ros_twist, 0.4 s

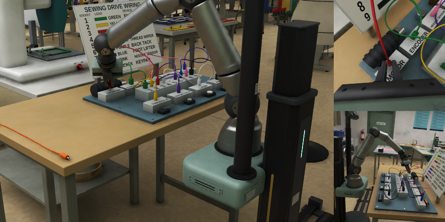R 576 110 76, 42 -42 -81, -71 -71 0, 12. Base. Camera -645 1133 539, 63 -70 -34, -74 -67 1

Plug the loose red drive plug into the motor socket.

twist: {linear: {x: 0.001, y: 0.000, z: -0.041}, angular: {x: -0.01, y: 0.01, z: 0.00}}
gripper: {position: 0.000}
cmd_vel: {linear: {x: 0.000, y: 0.000}, angular: {z: 0.000}}
